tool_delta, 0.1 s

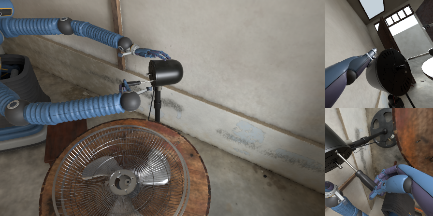R -152 768 880, -30 -4 95, -2 100 4, 21, tips 13 26 144, 24 62 143, 7 62 143, -11 46 135. L -15 799 1051, 51 65 -56, -72 68 14, 14, tips 62 -120 84, 29 -146 125, -11 -153 129, -19 -142 126. Camera 1616, 3 73 68, 100 -5 0

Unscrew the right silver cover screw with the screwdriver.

R503504503500500500485t504528497i497480492m499489495r500499500 L500513510493500498486t500499500i501517510m492514507r503511506
